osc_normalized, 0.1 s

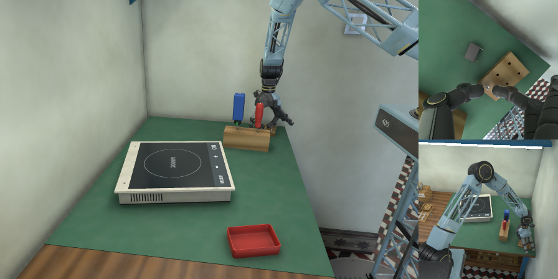R 429 -521 32, -5 -1 -100, -91 -42 5, 15, tips 0 -20 158, 30 125 157, 0 18 161, -30 125 157. Base. Camera 685 741 557, 0 -90 -43, -100 -2 4

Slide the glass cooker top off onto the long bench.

[-0.006, 0.003, 0.063, -0.012, 0.029, 0.014, 0.80, 0.000, 0.000, 0.000, 0.000, 0.000, 0.000, 0.000, 0.000, 0.000, 0.000, 0.005, -0.007, 0.000, 0.000, 0.000]
